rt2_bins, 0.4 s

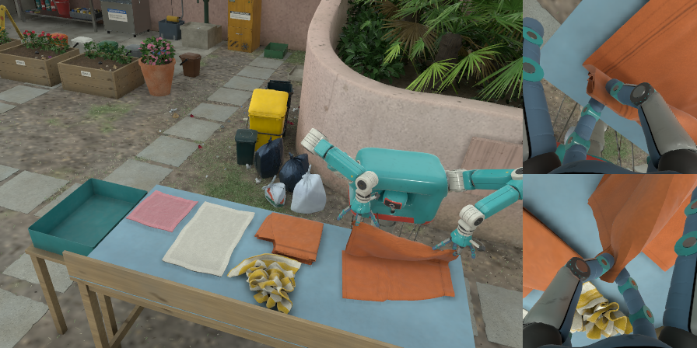R 429 -228 1023, -5 0 -100, 99 -11 -5, 0, tips 0 -4 124, 85 0 118, 0 10 123, -75 0 122. L 434 206 921, -7 1 -100, 99 -11 -7, 2, tips 0 4 123, 75 0 122, 0 -11 124, -85 0 117. Base. Camera 1799 -524 2095, -84 -8 -54, -12 99 5

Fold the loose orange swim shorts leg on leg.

0 160 125 111 129 135 129 255 128 128 128 128 128 128 128 128 128 128 128 128 143 126 121 129 138 128 255 128 128 128 128 128 128 128 128 128 128 128 128 128 128 128
